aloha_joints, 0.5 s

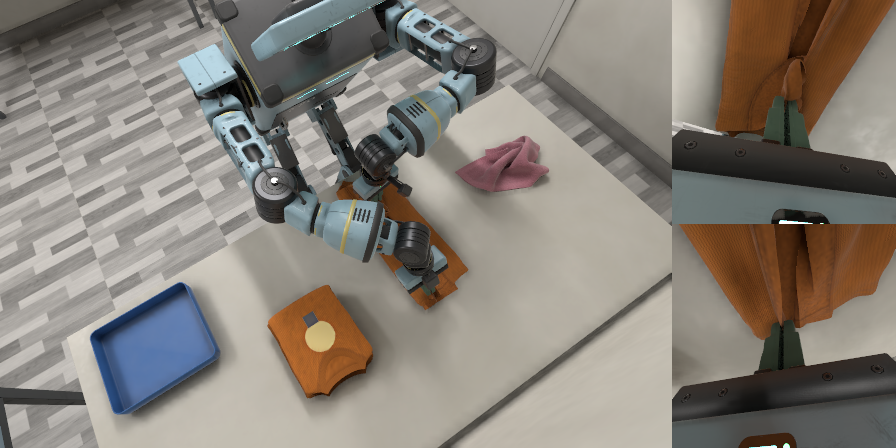R joints 125 7 -99 51 -91 65 -133, 725 -48 39, 33 13 -94, 0 99 13, 2. L joints 135 8 -100 97 101 -83 94, 454 -21 69, -1 4 -100, 13 -99 -5, 3. Torso joints 307. Base. Camera 867 -329 999, -40 17 -90, 52 85 -7
[2.357, 0.146, -1.746, 1.690, 1.763, -1.450, 1.641, 0.03, 2.181, 0.120, -1.735, 0.885, -1.594, 1.133, -2.327, 0.02, 0.307, 0.000, 0.000, 0.000]

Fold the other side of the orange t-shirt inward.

[2.353, 0.131, -1.758, 1.682, 1.750, -1.449, 1.668, 0.02, 2.176, 0.128, -1.736, 0.895, -1.596, 1.125, -2.325, 0.03, 0.307, 0.000, 0.000, 0.000]
